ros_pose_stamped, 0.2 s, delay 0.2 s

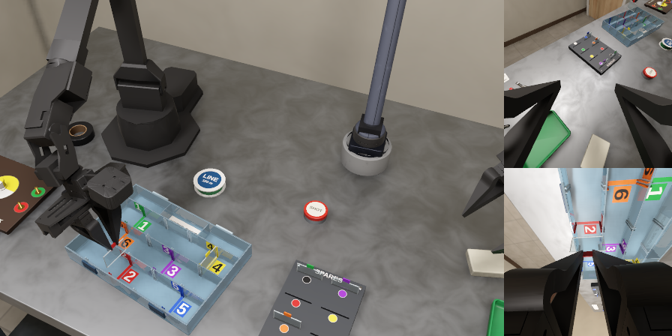R 412 -349 93, 12 35 -93, -97 26 -3, 11. L 281 189 174, 44 -62 -64, -81 -58 0, 66. Camera 796 23 728, -67 -23 -70, -31 95 -1
right_pose: {position: {x: 0.4117, y: -0.3488, z: 0.0935}, orientation: {x: -0.599, y: 0.778, z: 0.105, w: 0.157}}
right_gripper: {position: 0.0109}
left_pose: {position: {x: 0.2814, y: 0.1894, z: 0.1735}, orientation: {x: 0.806, y: -0.413, z: 0.375, w: 0.195}}
left_gripper: {position: 0.0660}

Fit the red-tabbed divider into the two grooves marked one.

right_pose: {position: {x: 0.3705, y: -0.3587, z: 0.1098}, orientation: {x: -0.602, y: 0.775, z: 0.098, w: 0.167}}
right_gripper: {position: 0.0066}
left_pose: {position: {x: 0.2815, y: 0.1894, z: 0.1734}, orientation: {x: 0.806, y: -0.413, z: 0.376, w: 0.195}}
